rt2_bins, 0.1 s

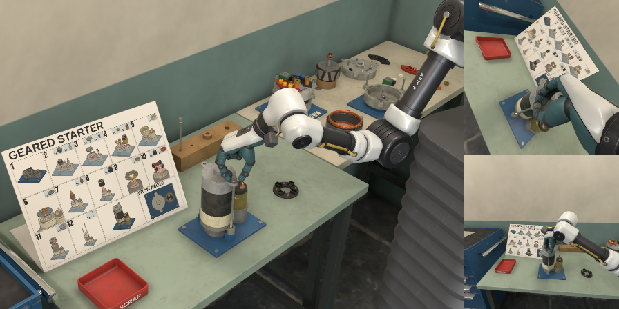R 523 -304 208, 0 0 -100, 74 -67 1, 15, tips 15 32 124, 24 62 125, 6 62 125, -10 40 63, -22 40 57. Base. Camera 1197 760 1107, -44 -71 -56, -86 50 5

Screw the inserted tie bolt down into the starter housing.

0 128 128 128 128 128 166 214 128 128 128 128 128 128 128 128 128 128 128 128 128 128 128 128 128 128
